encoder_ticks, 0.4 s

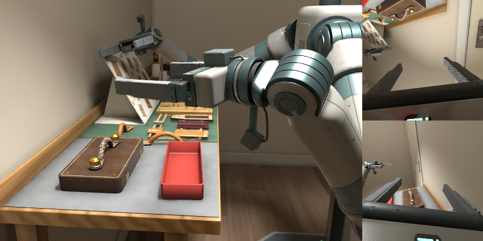R joints 56 28 -34 93 -74 51 -24, 711 -15 282, 24 97 -7, 93 -25 -26, 128. L joints -3 48 57 111 -72 74 -27, 488 560 291, 85 -52 -7, 52 85 -8, 128. Torso joints 610. Base. Camera 370 1162 398, 11 -95 -29, -99 -11 0
2683,2371,1658,3111,1204,2634,1770,128,2014,2599,2695,3306,1228,2886,1736,128,610,0,0,2048

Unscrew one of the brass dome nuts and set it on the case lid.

2683,2376,1658,3122,1201,2631,1779,128,2010,2597,2704,3310,1231,2889,1738,128,610,-11,0,2048
